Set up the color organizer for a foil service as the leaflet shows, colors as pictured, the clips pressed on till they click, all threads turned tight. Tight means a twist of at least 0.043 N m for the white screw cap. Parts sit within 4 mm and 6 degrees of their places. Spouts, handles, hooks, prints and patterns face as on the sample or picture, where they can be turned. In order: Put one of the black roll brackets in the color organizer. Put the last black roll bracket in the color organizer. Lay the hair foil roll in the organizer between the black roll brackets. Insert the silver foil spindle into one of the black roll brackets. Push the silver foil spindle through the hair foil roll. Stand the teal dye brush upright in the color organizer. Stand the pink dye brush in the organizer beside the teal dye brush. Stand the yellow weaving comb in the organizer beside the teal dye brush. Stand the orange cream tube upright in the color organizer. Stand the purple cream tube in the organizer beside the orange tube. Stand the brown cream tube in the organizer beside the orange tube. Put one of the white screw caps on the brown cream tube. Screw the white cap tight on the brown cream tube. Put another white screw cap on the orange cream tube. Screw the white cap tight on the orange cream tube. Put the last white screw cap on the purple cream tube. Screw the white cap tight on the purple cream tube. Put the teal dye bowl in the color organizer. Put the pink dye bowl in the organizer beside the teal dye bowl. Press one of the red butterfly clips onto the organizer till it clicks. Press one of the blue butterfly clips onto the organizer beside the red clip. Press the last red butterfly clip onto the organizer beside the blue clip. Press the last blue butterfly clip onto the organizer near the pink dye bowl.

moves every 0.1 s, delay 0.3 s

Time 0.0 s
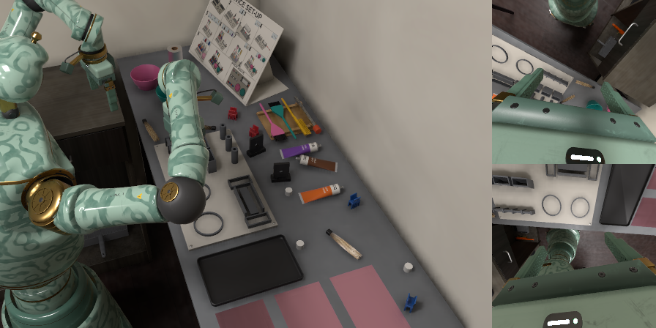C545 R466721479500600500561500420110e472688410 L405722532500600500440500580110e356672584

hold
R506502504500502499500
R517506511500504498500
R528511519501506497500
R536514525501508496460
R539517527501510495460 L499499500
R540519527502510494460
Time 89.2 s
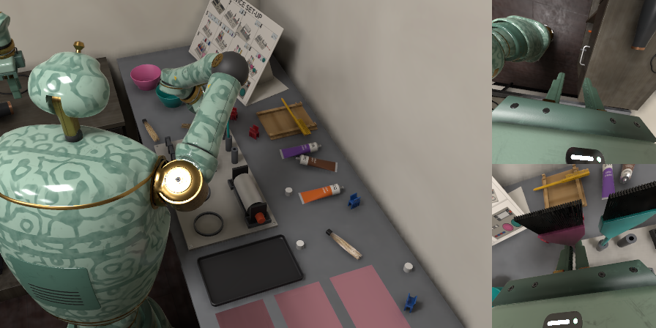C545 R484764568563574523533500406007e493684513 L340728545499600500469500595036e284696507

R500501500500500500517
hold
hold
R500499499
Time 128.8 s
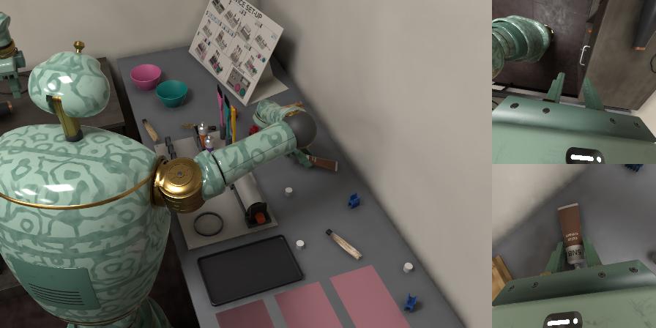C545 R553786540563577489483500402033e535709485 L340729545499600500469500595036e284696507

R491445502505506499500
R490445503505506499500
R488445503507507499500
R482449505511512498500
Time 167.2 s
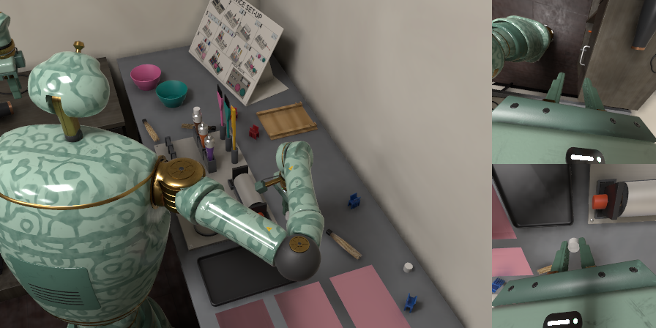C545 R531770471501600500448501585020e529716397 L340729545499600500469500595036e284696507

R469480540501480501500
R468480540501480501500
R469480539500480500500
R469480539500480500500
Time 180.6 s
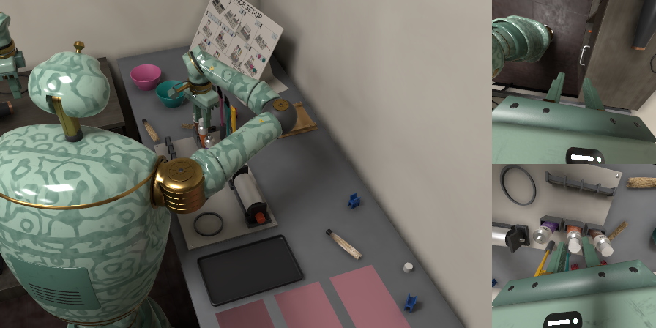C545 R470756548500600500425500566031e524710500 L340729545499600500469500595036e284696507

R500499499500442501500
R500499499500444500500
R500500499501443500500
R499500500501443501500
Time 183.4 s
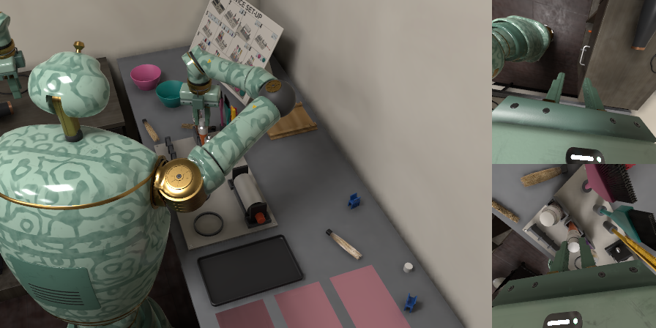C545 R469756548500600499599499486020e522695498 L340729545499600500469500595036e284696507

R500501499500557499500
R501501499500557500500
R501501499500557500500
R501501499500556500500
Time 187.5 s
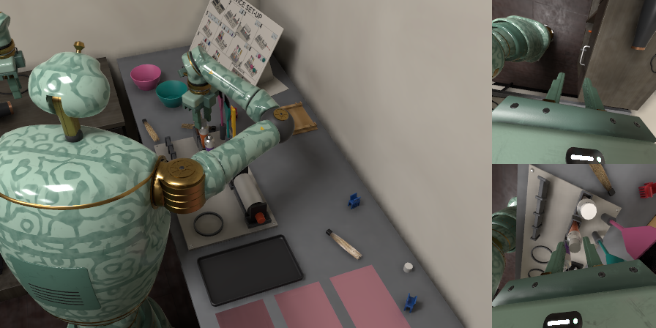C545 R470757548500600500559500581034e523719501 L340729545499600500469500595036e284697507

R500452500
R500452499
R499469499
R500488499e498489499
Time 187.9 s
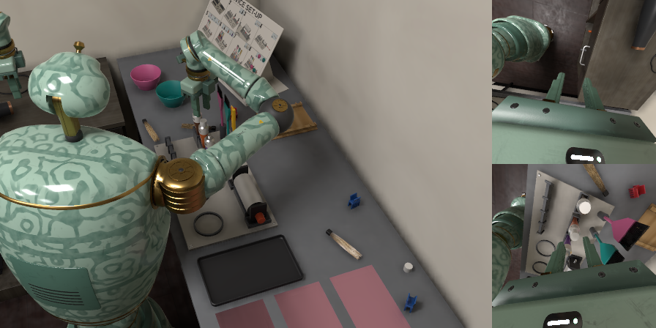C545 R469743548500600500559500581034e522710502 L340729545499600500469500595036e284697507

Re501497498
R501500500
hold
B500500499
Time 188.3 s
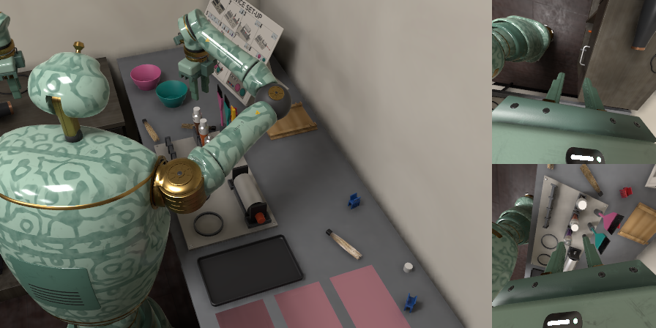C545 R469729548500600500559500581034e520700502 L340729545499600500469500595036e284697507

B500500493
B501501482
B502502468
B504503456
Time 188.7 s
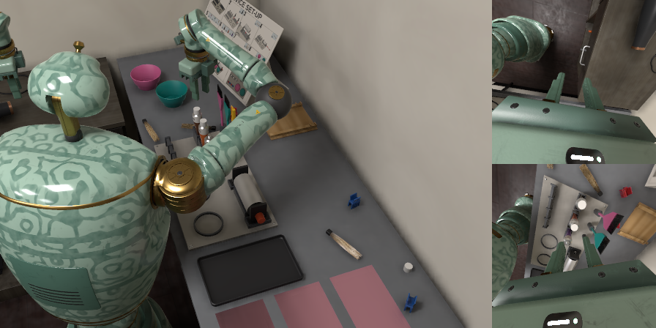C545 R469730548500600500559500581034e520700502 L340729545499600500469500595036e284696507

B504504445
B505504435
B505504428
B506505424
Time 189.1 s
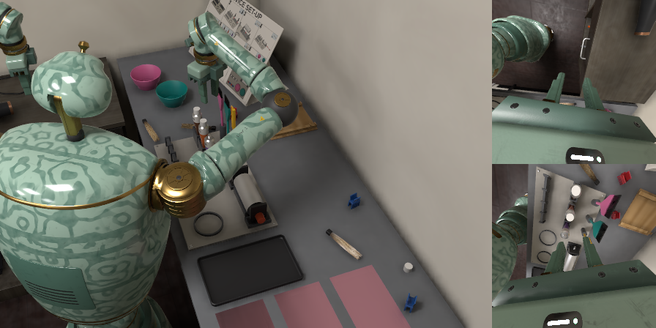C545 R478729543500600500565500576034e525700493 L349729551499600500477500597036e290696518

B506505420
B506505420
B505505423
B505505428
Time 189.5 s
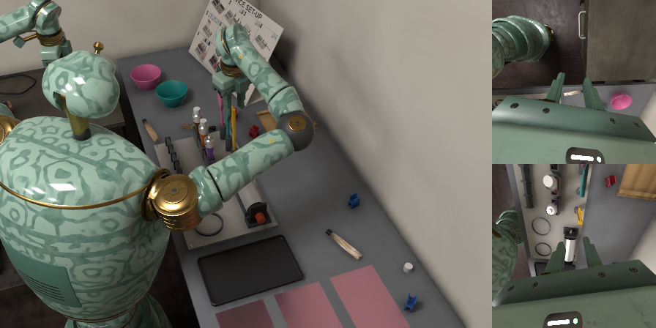C545 R497730528500600500579500561034e532700470 L372729562499600500497500600036e307696541

B505504434
B504503444
B503502456
B502502467
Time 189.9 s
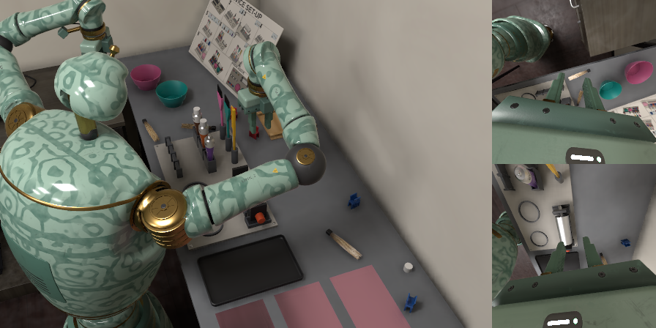C545 R513730508500600500591500542034e535700444 L399729569499600500519500598036e331696563

B502501481
hold
hold
hold
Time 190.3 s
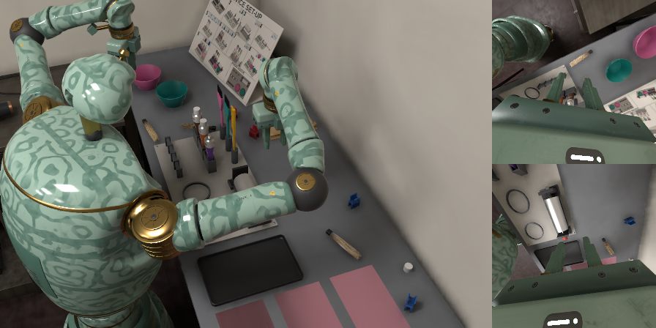C545 R521730494500600500596500529034e534700427 L416728570499600500532500595036e348696573

hold
hold
hold
R506501496500491499500
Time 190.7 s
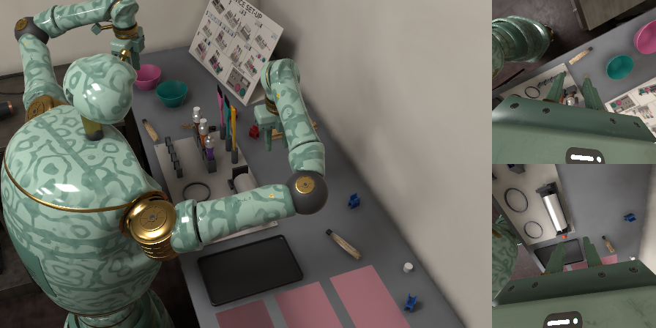C545 R522730493500600500596500528034e534700426 L418729570499600500534500594036e350696574

R513503491499481498500
R520504487498472497500
R523505485498467496500
R525506484498464496500
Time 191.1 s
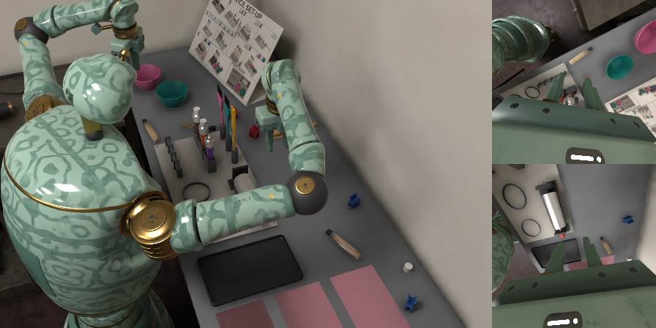C545 R524730492501600499593499536034e534700425 L418729571499600500534500594036e350696574

R526506484497464496500
R526506484496464496500
R525507485495464495506
R525508484495464495500
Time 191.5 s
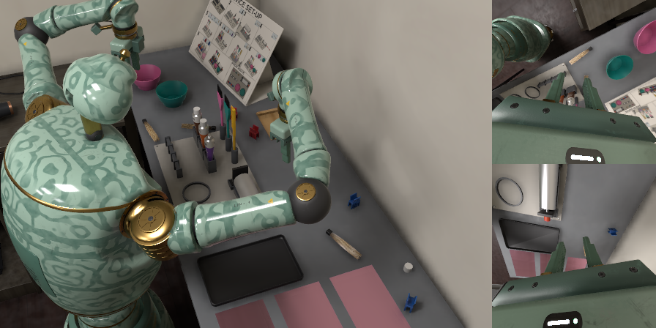C545 R533732486507600498566497575034e534698418 L418729570499600500534500594036e350696574

R525508484494464496500
R525508484494464497500
R526509484493464497500
R526510484492464496500
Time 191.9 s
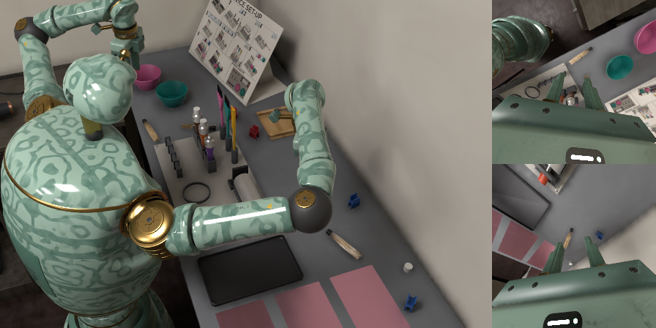C545 R544736480514599497521500598040e534696411 L418729570499600500534500594036e350696574

R525511484492465496500
R525511484492465497500
R525512484491465497500
R526513484490465497500
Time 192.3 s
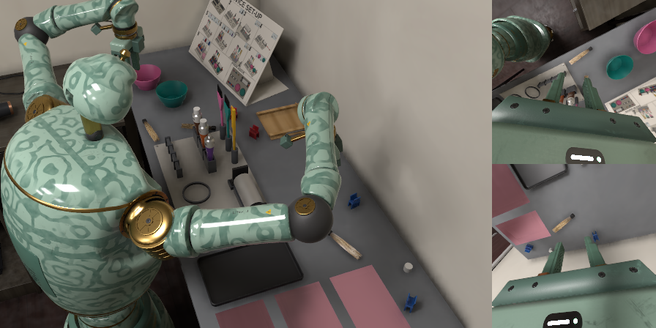C545 R555740474521598496470511595040e533696405 L418729570499600500534500594036e350696574

R526514485489465497500
R525515485489465497500
R525516484489465497500
R525516484488465497500
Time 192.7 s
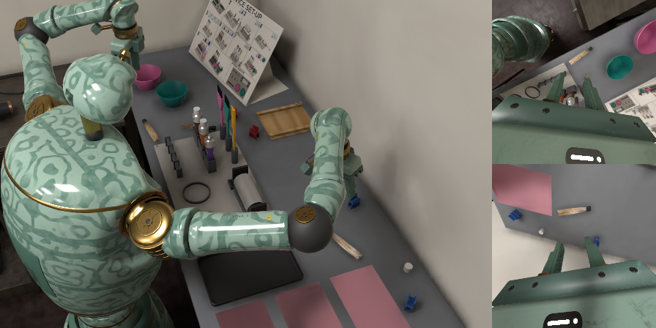C545 R566745467527596495429523567040e533697400 L418729570499600500534500594036e350696574

R525517484487466497500
R525519484486466497500
R526519484486466498500
R526519484486466498500
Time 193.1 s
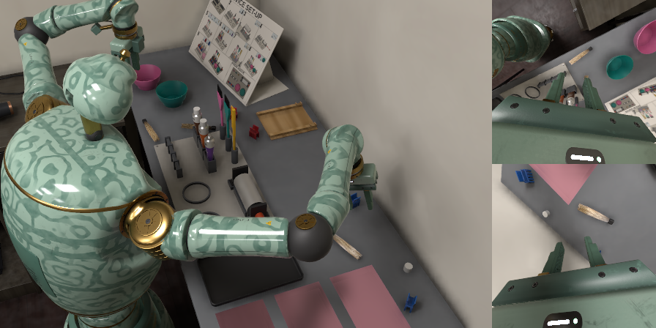C545 R577752461533594493408534520040e533699397 L418728570499600500534500594036e350696574

R525520485486467498500
R525521484484467498500
R525521484484467498500
R525521484484468498500
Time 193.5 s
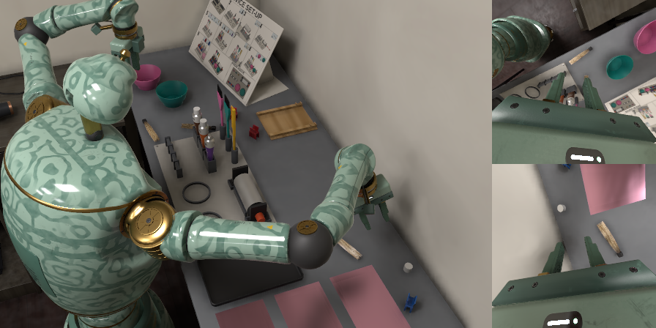C545 R588760455540592492412535468040e533702394 L418729570499600500534500594036e350696574

R525523484483468498500
R525523484482468498500
R525522485482469498500
R521519487484473499500
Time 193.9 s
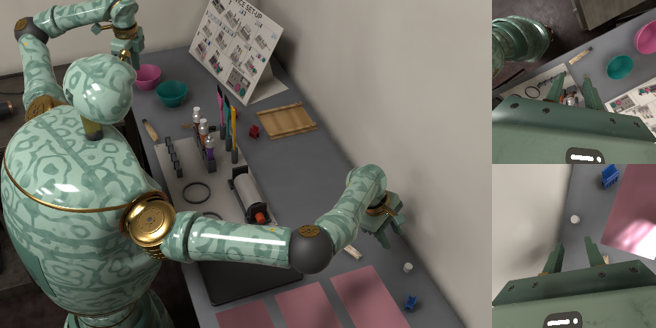C545 R599770448545589491438524425040e533705394 L418729570499600500534500594036e350696574

R517514490487479499500
R509508494493488499500
R503502498
hold
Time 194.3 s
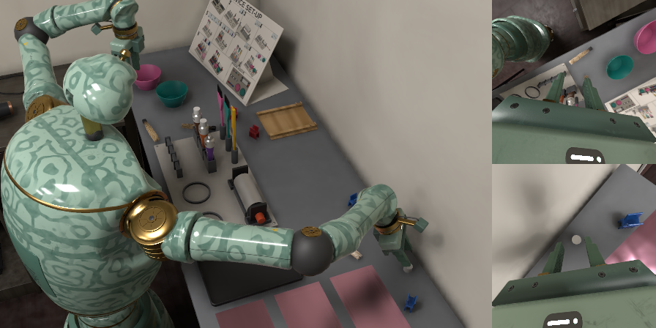C545 R608778443550586490471506404040e534709396 L418729570499600500534500594036e350696574

R499499500500500500500
hold
hold
R501508501
R501517501
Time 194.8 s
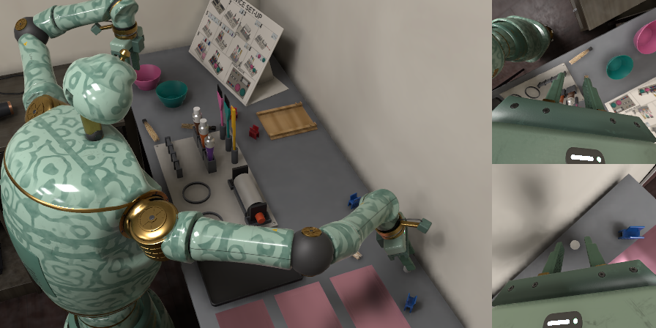C545 R610780442552585490482500402040e534710396 L418729570499600500534500594036e350696574

R501521501
R501518500
R500511500
hold
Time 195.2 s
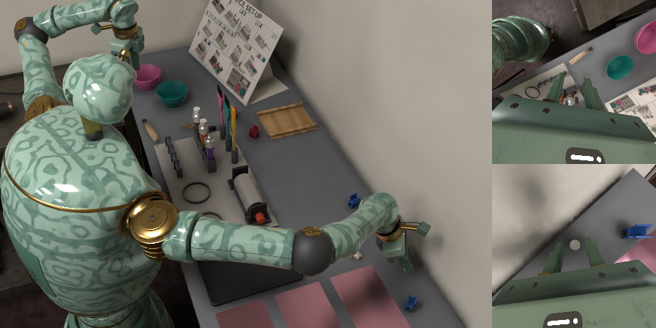C545 R610785442552585490482500402040e535712398 L418729570499600500534500594036e350696574

hold
R499499499500500500472
hold
hold
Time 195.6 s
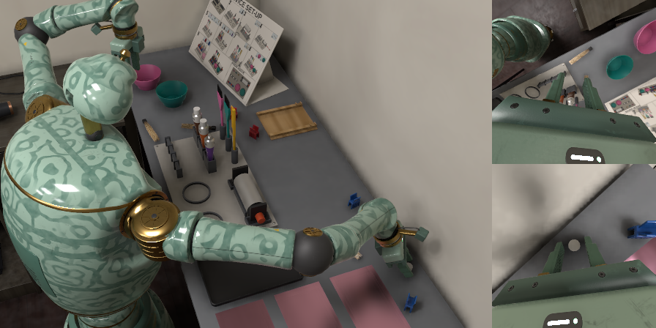C545 R611789442552585490482500402040e535714399 L418729570499600500534500594036e350696574

R500500500
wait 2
R499491501500500500490
R496481503500499500500
R485475509500497500500
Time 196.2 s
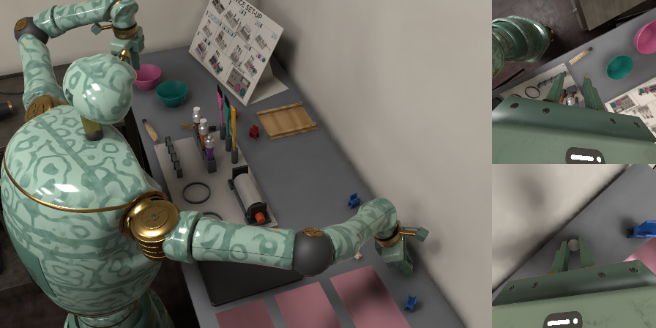C545 R611788442552585490482500402020e535714399 L418729570499600500534500594036e350696574

R473474518500494501500
R464475524500492502500
R459477528500491502500
R457478530500491502500
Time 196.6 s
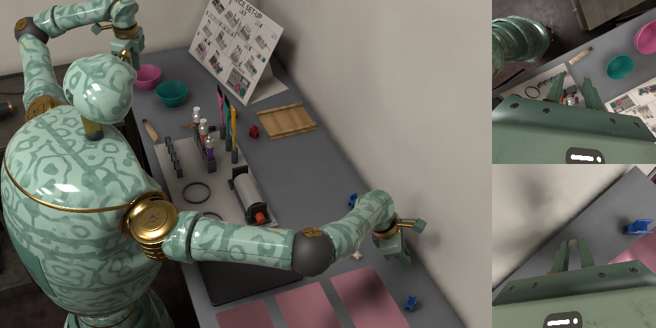C545 R607781445552585492485500401020e534711397 L418729570499600500534500594036e350696574

R456478530500491502500
R456479530500490503500
R456480530500490502500
R456481531500490502500
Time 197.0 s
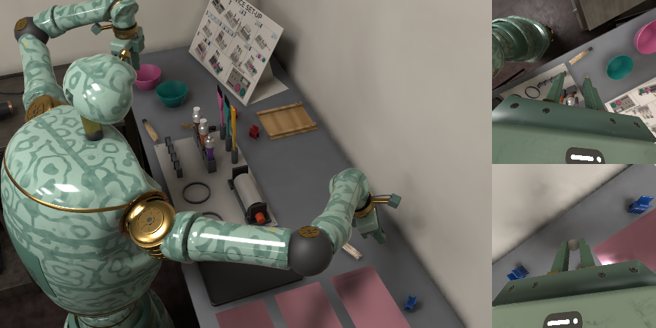C545 R590771456551586498497499400020e533705393 L418729570499600500534500594036e350696574

R455482531500490502500
R454482531500490502500
R454483531500490501500
R455484531500490501500
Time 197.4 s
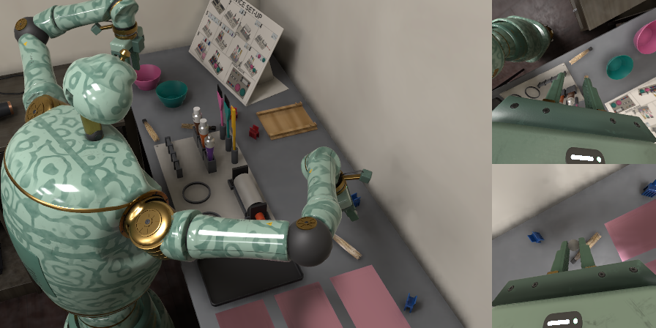C545 R572763468549587505511499401020e533700395 L418729570499600500534500594036e350696574

R455486531500490501500
R454487531500490501500
R454488532501489501500
R454490532501489500500
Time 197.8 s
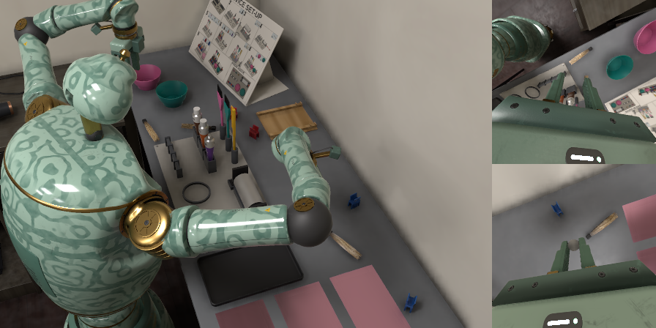C545 R553757481547587512525499403020e533695402 L418729570499600500534500594036e350696574

R453492532501489500500
R454493531501490500500
R454493532501490500500
R454495532501489500500
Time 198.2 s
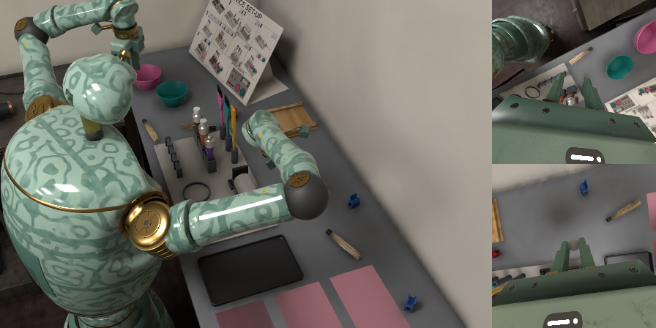C545 R534752494545587519540500408020e532690414 L418729570499600500534500594036e350696574

R453496532501489500500
R453496532501489500500
R453496532501489499500
R453497532501490499500
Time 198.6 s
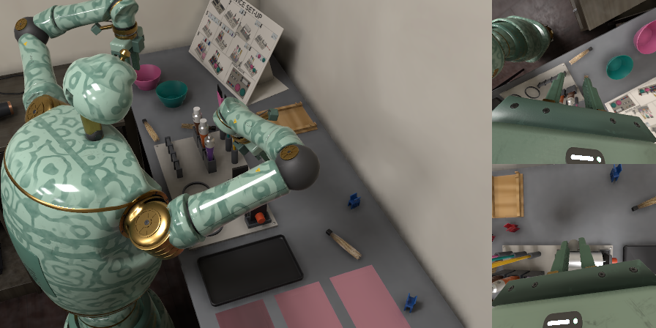C545 R515750507542587526553500415020e528686430 L418729570499600500534500594036e350696574

R453497531501490499500
R453496531502489499500
R455497530502489499500
R462503526502491499500
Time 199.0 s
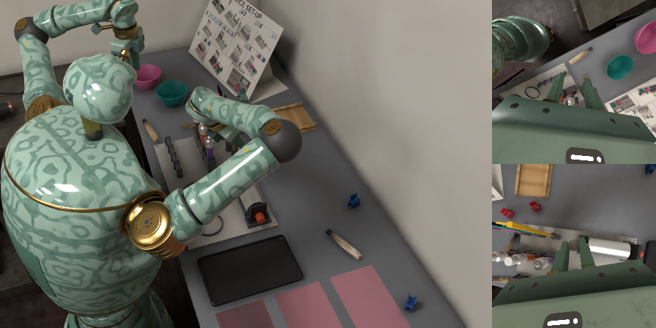C545 R495749521539586533565500424020e521683447 L418729570499600500534500594036e350696574

R471508519501494499500
R484507511501496499500
hold
hold
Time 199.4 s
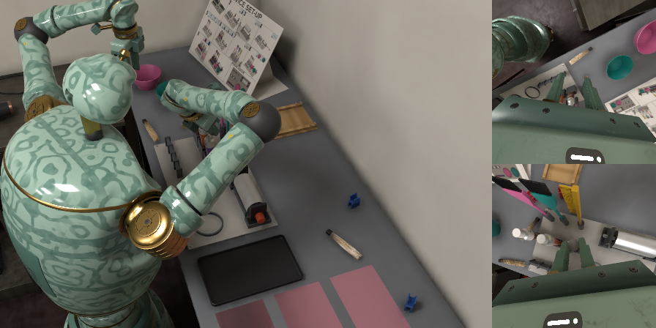C545 R478750532535585539575500433020e511683461 L418729570499600500534500594036e350696574

hold
R500501497
R501504496499500500500
R502505498
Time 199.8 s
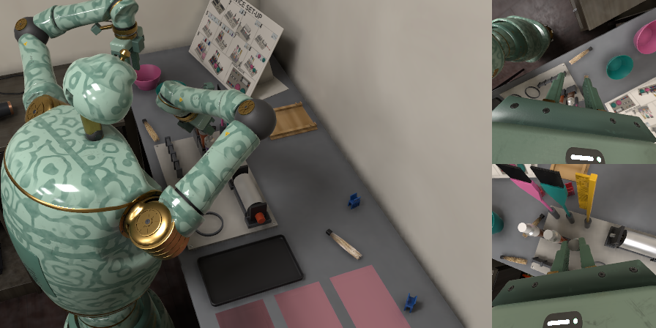C545 R475751534535585541576500435020e508684465 L418729570499600500534500594036e350696574

R503504501
R503503502
R503504502
R501504501
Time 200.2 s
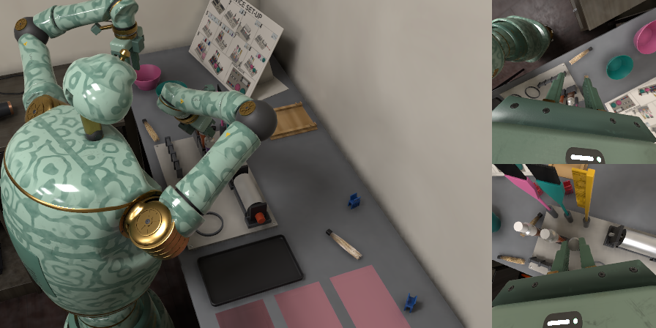C545 R476752533535585540576499435020e508685465 L418729570499600500534500594036e350696574

R499505499
hold
hold
hold
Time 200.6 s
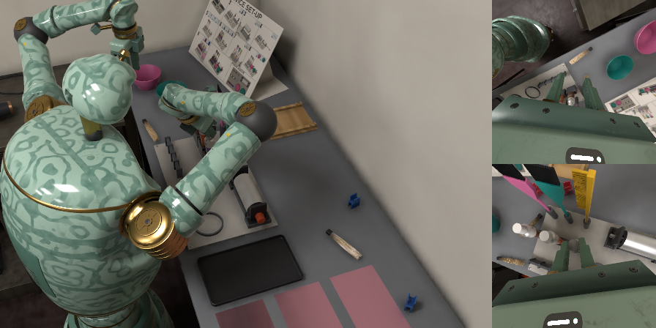C545 R476753534535585540576500435020e509685465 L418728570499600500534500594036e350696574

hold
R500500499500500500511
hold
hold
hold
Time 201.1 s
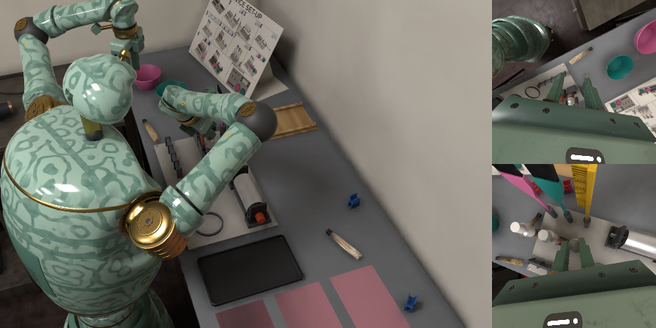C545 R476755534534585540576500435020e509686465 L418729570499600500534500594036e350696574

R500499500497500502500e503505500
R500500500491500507500
R500502499487501511500
R500502499485500513500
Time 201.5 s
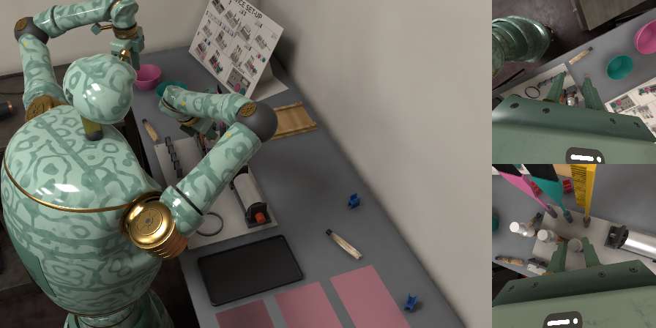C545 R476755534534585540576500435031e509686465 L418729570499600500534500594036e350696574

R499501499485500513500
R499501499486500512500
R499501499486500512500
R499500499485500513500
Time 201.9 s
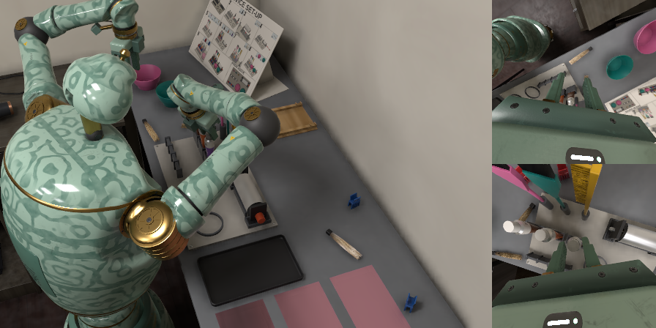C545 R476755534522594525576499435031e511690466 L418729570499600500534500594036e350696574

R499500499488493510500
R500500499494481504500
R500500499499479501500
R499499499500488500500
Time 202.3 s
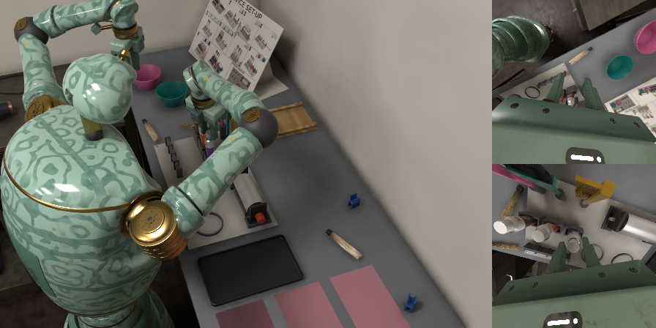C545 R476756533504600504576499435031e510693468 L418729570499600500534500594036e350696574

hold
hold
R500500500500500500487
hold
